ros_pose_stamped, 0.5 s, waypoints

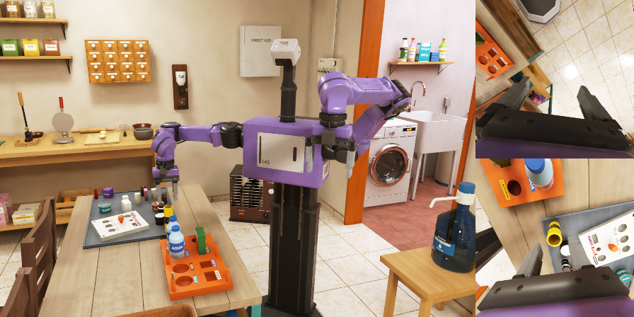R 405 -356 993, 0 0 -100, 68 -73 0, 51. L 519 274 1231, 0 0 -100, 0 100 0, 94. Base. Camera 1445 456 1534, -86 -42 -29, -44 90 0
right_pose: {position: {x: 0.4054, y: -0.3560, z: 0.9926}, orientation: {x: -0.931, y: -0.365, z: 0.002, w: 0.001}}
right_gripper: {position: 0.0506}
left_pose: {position: {x: 0.5194, y: 0.2737, z: 1.2310}, orientation: {x: 0.000, y: -1.000, z: 0.000, w: 0.001}}
left_gripper: {position: 0.0940}
base: {forward: 0.0000, left: 0.0000, turn_left: 0.000}

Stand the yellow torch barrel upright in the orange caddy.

right_pose: {position: {x: 0.4047, y: -0.3561, z: 0.9442}, orientation: {x: -0.931, y: -0.365, z: 0.002, w: 0.000}}
right_gripper: {position: 0.0512}
left_pose: {position: {x: 0.5195, y: 0.2737, z: 1.2309}, orientation: {x: 0.000, y: -1.000, z: 0.000, w: 0.001}}
base: {forward: 0.0002, left: 0.0000, turn_left: 0.000}
